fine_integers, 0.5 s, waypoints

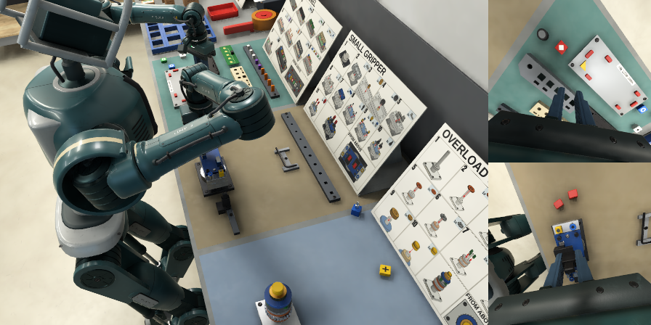R 288 62 128, 0 0 -100, 100 1 0, 21. L 350 447 109, 0 0 -100, -53 85 0, 20. Base. Camera 201 -889 938, 14 71 -69, 96 -26 -7
28793,6197,12765,-22123,-22293,39,2128,34978,44727,10917,-8578,30214,35,1971,0,0,0

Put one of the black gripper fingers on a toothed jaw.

29006,6009,12529,-22211,-22191,9,0,34968,44724,10925,-8582,30210,25,1972,2,11,3
